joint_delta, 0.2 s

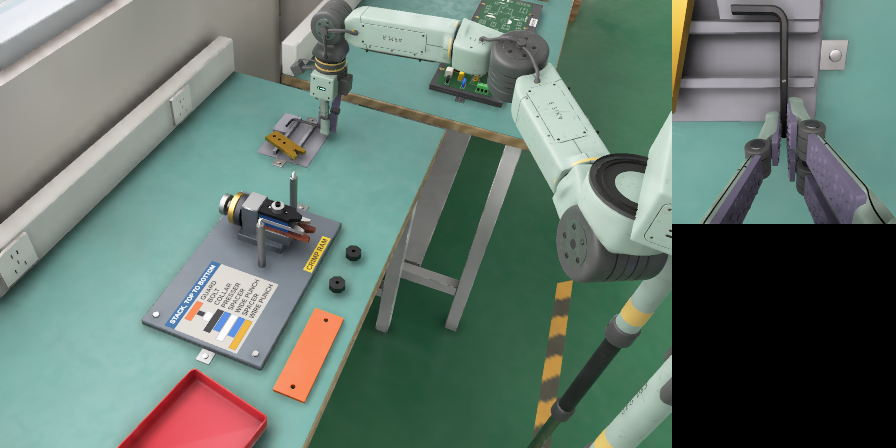R joints 56 102 -102 63 -74 85 -1, 813 -279 31, 0 0 -100, 10 -100 0, 4. Torso joints 614. Base. Camera 344 685 806, 28 -64 -71, -89 -46 6

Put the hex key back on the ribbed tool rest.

R502496498504497493500496 B500500500
